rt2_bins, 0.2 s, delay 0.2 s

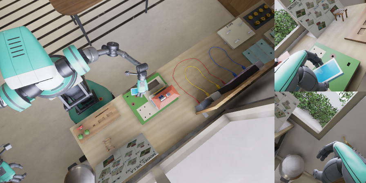R 436 -401 273, 19 -1 -98, 98 0 19, 32, tips 15 23 124, 23 70 125, 7 71 125, -10 40 66, -22 39 59. L 396 444 106, -5 -11 -99, -89 45 0, 45, tips 15 -14 124, 24 -73 125, 6 -74 125, -10 -43 56, -22 -42 51. Base. Camera 639 253 1261, -21 15 -97, 58 82 1

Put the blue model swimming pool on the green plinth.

0 128 128 128 128 128 128 170 128 128 128 128 128 128 128 128 128 128 128 128 128 128 128 131 161 122 129 128 155 175 128 128 128 128 128 128 128 128 128 128 128 128 128 128 128 128 128 128
